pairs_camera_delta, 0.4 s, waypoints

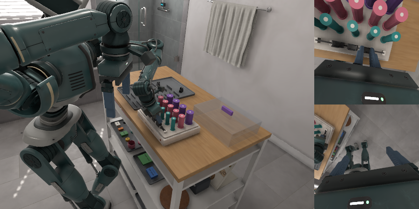R -102 -11 540, -5 84 53, -18 52 -84, 110. L 6 72 970, 34 67 66, 49 48 -73, 17. Base. Camera 662, 5 -84 -53

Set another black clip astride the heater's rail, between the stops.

R: position x=+0 y=+0 z=+0 | L: position x=-1 y=-1 z=+0 rotation rx=+0.6 ry=-0.6 rz=+0.0 grip=+15 | base forward=+0 left=+0 turn_left=+0.0
